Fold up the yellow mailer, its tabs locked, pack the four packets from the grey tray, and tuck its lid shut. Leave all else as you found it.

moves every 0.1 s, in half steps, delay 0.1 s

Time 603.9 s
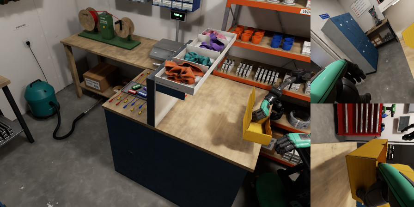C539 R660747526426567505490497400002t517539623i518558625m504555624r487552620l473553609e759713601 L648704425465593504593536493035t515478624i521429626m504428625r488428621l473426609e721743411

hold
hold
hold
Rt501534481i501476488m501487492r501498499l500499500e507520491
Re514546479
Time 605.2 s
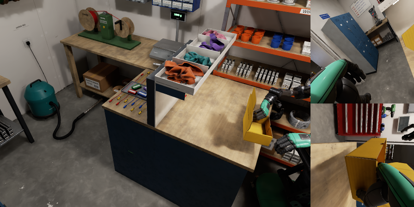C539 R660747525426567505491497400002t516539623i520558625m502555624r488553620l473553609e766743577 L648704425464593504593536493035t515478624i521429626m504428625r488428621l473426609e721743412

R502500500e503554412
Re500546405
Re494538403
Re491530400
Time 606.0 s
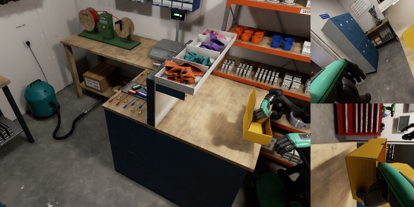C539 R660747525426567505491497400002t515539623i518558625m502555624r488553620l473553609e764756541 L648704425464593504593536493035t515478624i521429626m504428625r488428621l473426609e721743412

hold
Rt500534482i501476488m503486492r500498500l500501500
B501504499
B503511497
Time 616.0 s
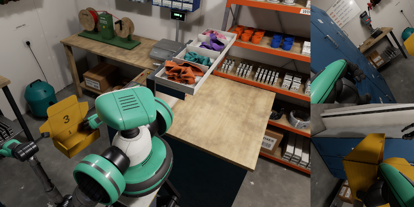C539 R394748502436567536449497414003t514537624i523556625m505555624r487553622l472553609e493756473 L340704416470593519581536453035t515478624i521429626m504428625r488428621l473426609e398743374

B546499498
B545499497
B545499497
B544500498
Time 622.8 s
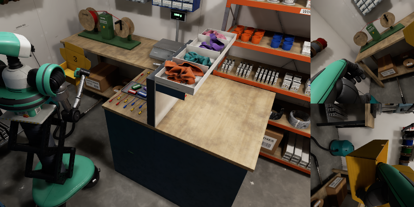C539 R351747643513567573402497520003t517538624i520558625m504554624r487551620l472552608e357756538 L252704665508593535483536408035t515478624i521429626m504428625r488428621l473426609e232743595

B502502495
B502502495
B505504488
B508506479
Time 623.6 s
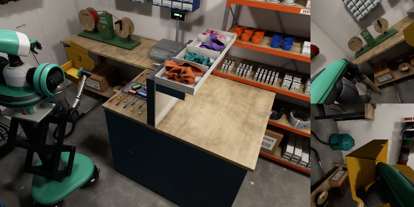C539 R360747643522567571405497532002t516538623i520558625m502554624r488551620l472552608e352756538 L265704677512593534472536411035t515478624i521429626m504428625r488428621l473426609e236743612

B522517441
B525519435
Rt501534482m501488493r500497499 B527520430
B528521426
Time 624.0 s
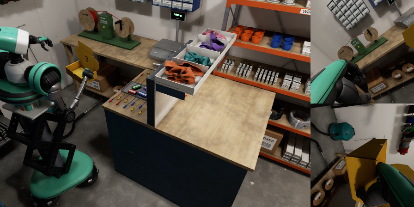C539 R371747641532567567411497546003t516539624i520558625m504555624r488552620l472552608e347756539 L282703689517593532459536416035t515478624i521429626m504428625r488428621l473426609e243743627

B529522423
B531523420
B532523417
B532524416
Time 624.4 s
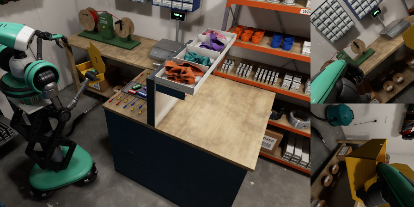C539 R386747635547567558424497565003t516539623i520558625m504555624r487552620l472552608e339756541 L310704703524593527441536428035t515478624i521429626m504428625r488428621l473426609e258743651

B532524416
B532524417
B532523418
B530522420
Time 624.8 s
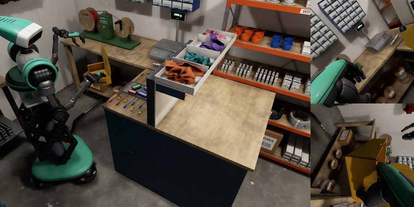C539 R400747626559567544442497582003t516539623i520558625m504555624r487552620l472552608e331756545 L343704710529593520425536445035t515478624i521429626m504428625r488428621l473426609e280743672

B529521424
B527521428
B526520433
B523518438
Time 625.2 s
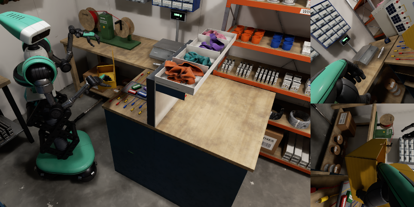C539 R412747612569567528465497594003t516539623i520558625m504555624r487552620l472552608e324756552 L378704707533593512413536466035t515478624i521429626m504428625r488428621l473426609e310743688

B521516444
B518514451
B516512458
B513510466
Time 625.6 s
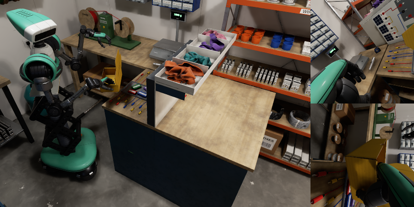C539 R417748602572567516480497598003t516539623i520558625m504555624r487552620l472552608e322756557 L399704702535593507409536480035t515478624i521429626m504428625r488428621l473426609e328743693

B509508474
Rt500533482i500478489m500487492r501496498 B506506483
B503503491
Rm502488493
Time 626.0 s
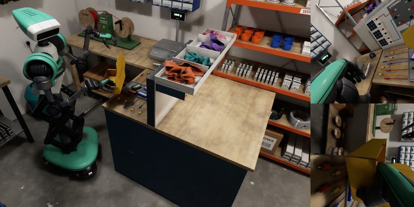C539 R419748598573567512487497599003t515538623i520558625m503555624r487552620l472552608e321756558 L408704698535593504408536486035t515478624i521429626m504428625r488428621l473426609e334743694

Rt501534482i499479490m504491495
hold
Ri497482492m502488493l501500500
Ri495489495
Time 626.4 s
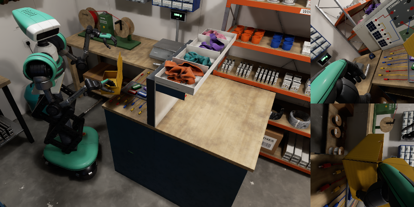C539 R419747597573567511487497599003t515537624i526555625m504555624r487554621l472553609e321756558 L408704698536593504408536487035t515478624i521429626m504428625r488428621l473426609e334743694

Rt502536481i496487494m500487493
Rt502535482i499481492
hold
Ri497482492
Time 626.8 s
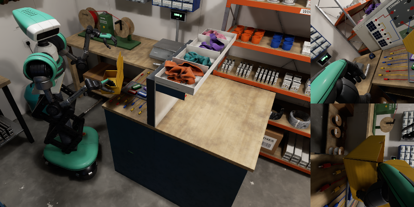C539 R419747597573567511487497599003t515538624i522557625m505555624r487554621l473553608e321756558 L408704698535593504408536486035t515478624i521429626m504428625r488428621l473426609e334743695

Ri496486493
Ri497483492 B502501501
Ri499480490 B505505504
B511511509
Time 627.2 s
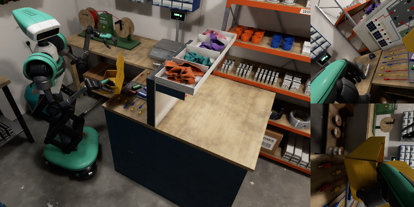C539 R419747597573567511487497599003t514538624i521557625m504555624r487553621l473553608e322756559 L408703698536593504408536486035t515478624i521429626m504428625r488428621l473426609e335743696

Rt502535482i497483492 B517517513
Rt503537481i493492497m500488494 B522522517
Rt504539480m500489494 B527527520
Rt504537480i496486494 B531531524
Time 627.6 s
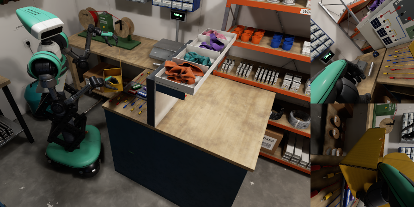C539 R425747609573567514484497599003t514536624i524555624m504554624r487554621l473553609e328756567 L410703709535593506408536483035t515478624i521429626m504428625r488428621l473426609e337743703

Rt504534482i497479490 B535534527
Ri498477489 B537537529
Rt502533482i496479490 B540540531
Rt502535481i494485493 B542543533
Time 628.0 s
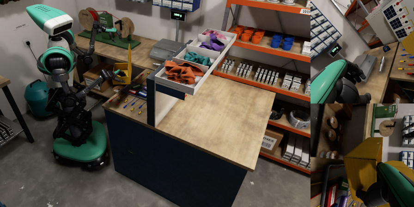C539 R437747635571567520476497597003t516537624i526556625m502555624r487554621l473553609e344756586 L415703734535593508410536476035t515478624i521429626m504428625r488428621l473426609e342743722

Ri495483492 B543544534
B543544533
Rt503534482i498479491 B543544533
Ri499478490 B542543533
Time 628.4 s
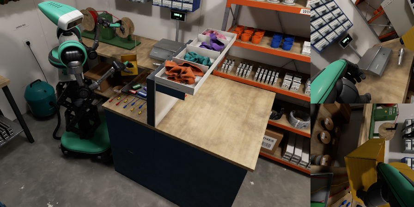C539 R451748675569567527465497594003t515539623i520558625m502555624r488553620l473553608e366756619 L418704771534593512413536466035t515478624i521429626m504428625r488428621l473426609e347743754

Ri501477489 B540540532
B537538529
Ri497482492 B534535527
B531531524
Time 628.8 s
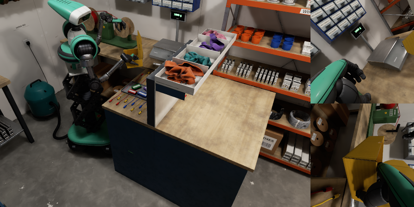C539 R459748708566568533457497590003t516538624i523557625m502555624r488553621l473553608e379756643 L417704801532593515416536458035t515478624i521429626m504428625r488428621l473426609e348743777

B527526521
B522522517
B517517513
B512511509
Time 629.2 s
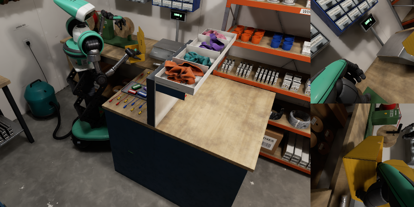C539 R462748730564568537452498588003t516538624i525557625m502555624r488553621l473553608e385756659 L415704820531593517419536453035t515478624i521429626m504428625r488428621l473426609e348743790

B506505504
hold
hold
Rt501535482m502487493l501500500
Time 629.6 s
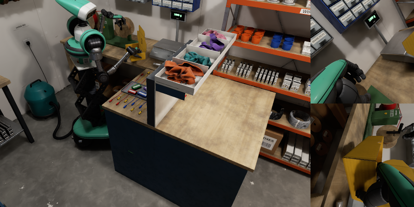C539 R463748734563567538451498587003t516538624i525557625m502555624r488553621l473553608e386756661 L415704824531593517420536453035t515478624i521429626m504428625r488428621l473426609e348743792

hold
Ri495481491
hold
hold
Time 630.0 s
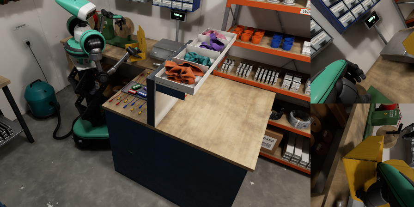C539 R463747734563567538451497587003t516538624i521557625m501554624r487553620l474553608e386756661 L414704823531593517420536453035t515478624i521429626m504428625r488428621l473426609e348743792

Rt501534482i500478490m504488493l499500500
hold
hold
R505500507500496500500e519498494 L498504496500504502500e491498507
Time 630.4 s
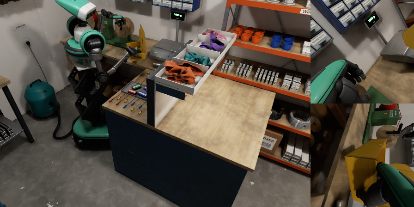C539 R463747734563567538451497587003t516538624i520557625m503554624r488552620l473553608e386756661 L414704823531593517420536453035t515478624i521429626m504428625r488428621l473426609e348743792

R516502518498490500500e546492483 L497512490497510508500e480496520
R525504529496482500500e571486479 L494524479494520515500e478496522
R530506535494478499500e580480484 L493538471494530521500e480496518
R536512542494476499500e578478500 L492546465493538525500e471494525
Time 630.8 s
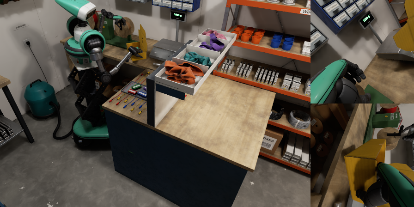C539 R466748738560568542443500582003t516538624i520557625m503554624r488552620l473553608e399753657 L413707819526596512412528461035t515478624i521429626m504428625r488428621l473426609e343743796

R537520546494474499500t499534482m502487492r500497499 L492548461491540527500e464488536
R537528548494472497500 L491540467491532523500e464484538
R537534550494472497500 L492528477494522517500e468484533
R535540548494472497500 L495514487495514510500e480486522
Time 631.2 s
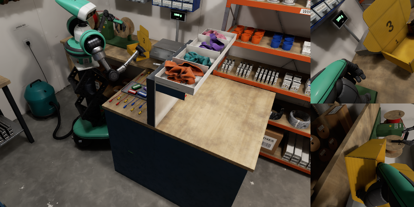C539 R474754748552570549428504569002t515538624i520557625m501554624r487552620l473553608e413748663 L411717812510599503402510484035t515478624i521429626m504428625r488428621l473426609e336740803

R531546548494474497500 L499506494498506504500
R526550541496478498500
R522546537496482498500
R514530524498488498500
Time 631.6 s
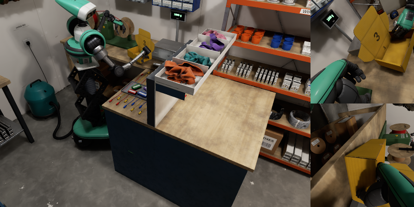C539 R480763757544571555418508557002t515538624i520557625m501554624r487552621l473553608e419744669 L411718810507600501401507488035t515478624i521429626m504428625r488428621l473426609e335739804

R505512509
L500498500
hold
hold
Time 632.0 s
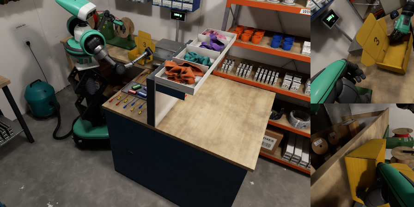C539 R482767760542571556415509552002t515538624i520557625m501554624r487552621l473553608e422742672 L411718811507600501401507488035t515478624i521429626m504428625r488428621l473426609e335739804

R500502500500500502500
R502506502t499534482i500478489m504486491
R500508502500500502500
R500510500502500502500t498534482m502486492
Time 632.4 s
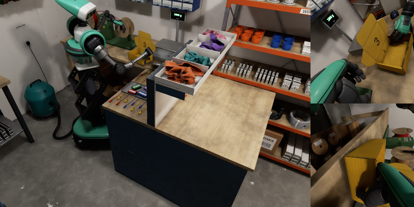C539 R482768761541572556415508552003t515538624i521557625m505555624r487553621l473553608e422742672 L411718811507600501401507488035t515478624i521429626m504428625r488428621l473426609e335739804

R500512498502500502500t497531485i499482492m498489494
R500512498500500502500t496524490i499487495m497492496r501497499
R500506500500500502500
Rt497525489m500491495
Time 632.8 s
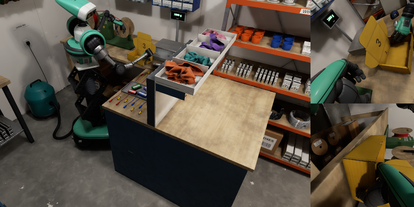C539 R482771760540572556415507552004t514537624i521557625m505555624r487553621l473553608e422742673 L411718811507600501401507488035t515478624i521429626m504428625r488428621l473426609e335739804

hold
R500500500
Rt498524490
Rt498512496i500494498m500496498r500499499
Rt500499500i500501500m501500500r500501500
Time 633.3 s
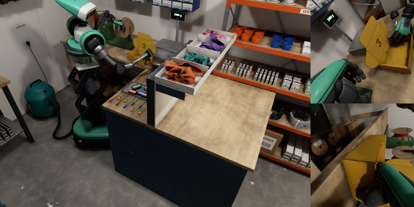C539 R482771760540572557415507552004t514537624i521556625m504554624r487553621l473553608e422742673 L411718811507600501401507488035t515478624i521429626m504428625r488428621l473426609e335739804

Rm500501500l500501500
Rt500499500i500502500m500502500r500502500l500502500
Rt499499500i500502500m500502500r500503500l500503500
Rt499497500i500503500m500503500r500504500l500504500
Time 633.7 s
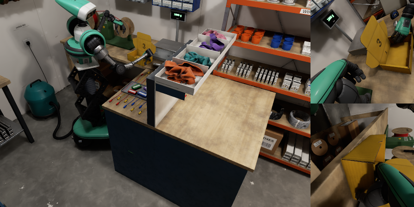C539 R482771760540572557415507552009t515534625i521559625m504557624r487555621l473555608e422742673 L411718811507600501401507488035t515478624i521429626m504428625r488428621l473426609e335739804

Rt500491500i500509500m500509501r500512501l499510501
Rt501487499i500514500m500515501r500511500l498517501
Rt501484500i500517500m500518501r500514500l500517501
Rt500485500i500515500m500517501r500515500l499517500
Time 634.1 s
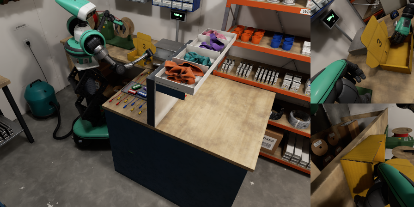C539 R482771760540572557415507552037t515521624i521574625m504572625r487568621l471572610e422742673 L411718811507600501401507488035t515478624i521429626m504428625r488428621l473426609e335739804

Rt500490500r500514501l501513500
Rr500509500
hold
Rr500502500
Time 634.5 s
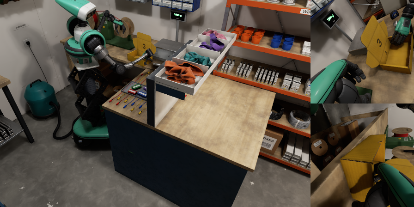C539 R482771760540572557415507552057t515511624i521583625m504583626r487583622l472585610e422742673 L411718811507600501401507488035t515478624i521429626m504428625r488428621l473426609e335739804

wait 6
R496494498
R491484491
R484470482498500502500
R477458475498502504500
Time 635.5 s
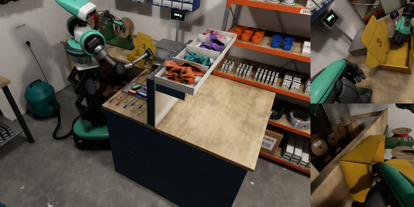C539 R481769760540572557415507552057t515511624i521583625m504583626r487584622l472585610e421743672 L411718811507600501401507488035t515478624i521429626m504428625r488428621l473426609e335739804

R475444469493504511500
R478434463485508523500
R484428460478514532500
R493428457476520538500e529476511
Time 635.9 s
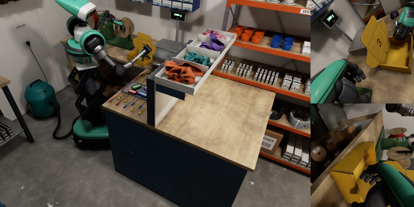C539 R476758753535578551416502555057t515511624i521583625m504583626r487584622l472585610e422743668 L411718810507600501401507488035t515478624i521429626m504428625r488428621l473426609e335739804

R508438447480532534500
R527452437487550523500
R543464422493564513500
R552472413495572510500
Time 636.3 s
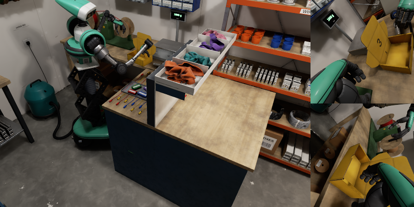C539 R479745739527591530437493577057t515511624i521583625m504583626r487584622l472585610e425740665 L411718811507600501401507488035t515478624i521429626m504428625r488428621l473426609e335739804

R552480407495576508500e480516460
R549486403495578508500e476516463
R541488396497578506500e472516463
R532490389497578506500e470514463
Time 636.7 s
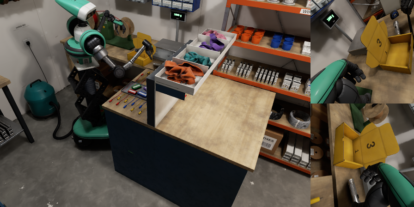C539 R490741718532594509488494599057t515511624i521583625m504583626r487584622l472585610e421743656 L411718811507600501401507488035t515478624i521429626m504428625r488428621l473426609e335739804

R523494384497576508500e468516464
R515494381499576508500e467514470
R505496380501578508500
R493496381501578508500
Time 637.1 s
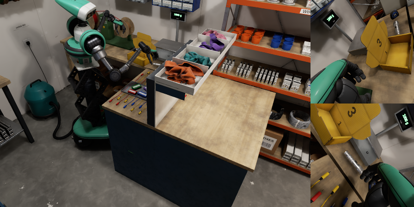C539 R494739696529596493537495593057t515511624i521583625m504583626r487584622l472585610e415746651 L411718810507600501401507488035t515478624i521429626m504428625r488428621l473426609e335739804

R481498381501576506500
R469500380503576506500
R454504384503578506500e450520495
R440508389505578507500e445520502
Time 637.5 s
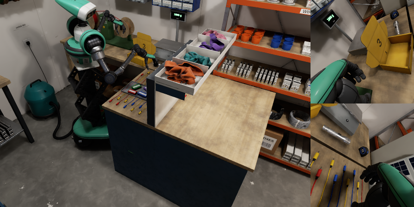C539 R489739667515597482585497552057t515511624i521583625m504583626r487584622l472585610e403750646 L411718811507600501401507488035t515478624i521429626m504428625r488428621l473426609e335739804

R427512398505574507500e439520506
R416512406505572507500e432516501
R422512425504560504500e435506483
R441510447502544504500e450502479
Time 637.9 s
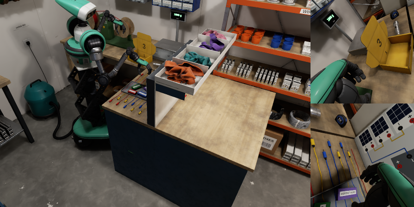C539 R475740648503598482600498506057t515511624i521583625m504583626r487584622l472585610e393753647 L411718811507600501401507488035t515478624i521429626m504428625r488428621l473426609e335739804

R465508470502526504500e473500489
hold
R498502500
hold
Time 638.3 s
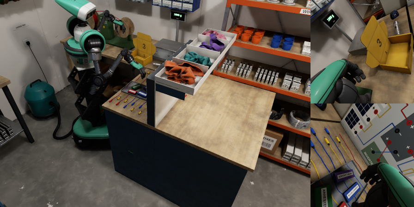C539 R466741640498599483599500484057t515511624i521583625m504583626r487584622l472585610e386753644 L411718810507600501401507488035t515478624i521429626m504428625r488428621l473426609e335739804

Rt500501500i500499500m500499500r500499500l500501499
R504504500500494500500l500499499
R510508501500484500500
R522516500500468500500
